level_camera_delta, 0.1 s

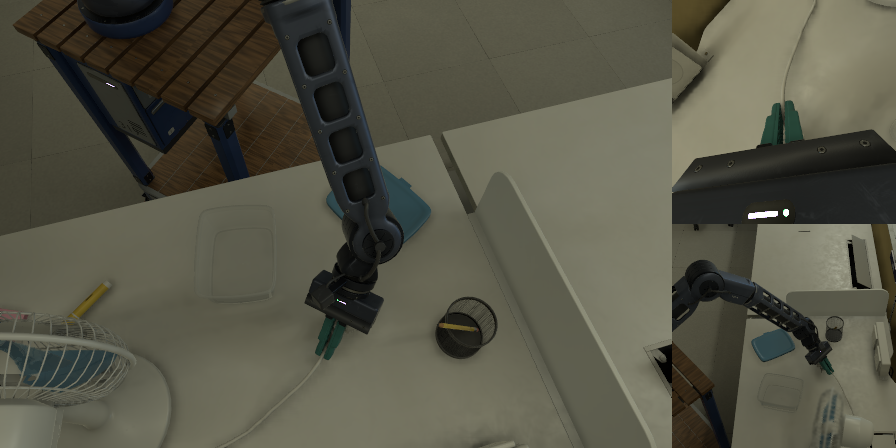R -24 793 169, -32 71 -63, -89 0 46, 5. Camera 843, -1 89 45, 100 1 0

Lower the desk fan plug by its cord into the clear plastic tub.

R497488501500500500495
